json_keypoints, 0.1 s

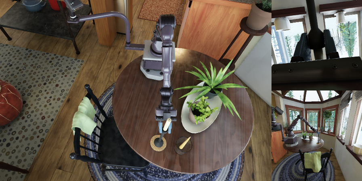R 562 23 974, 80 3 -61, -4 100 0, 29. Camera 859 -102 1804, -52 -3 -86, -8 100 1
{"arm": {"points": [466.5, 19.4, 1047.1, 562.9, -1.5, 974.5, 561.0, 47.7, 974.5]}}

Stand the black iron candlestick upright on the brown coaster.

{"arm": {"points": [466.6, 19.5, 1042.1, 563.6, -19.0, 969.5, 560.4, 65.2, 969.5]}}
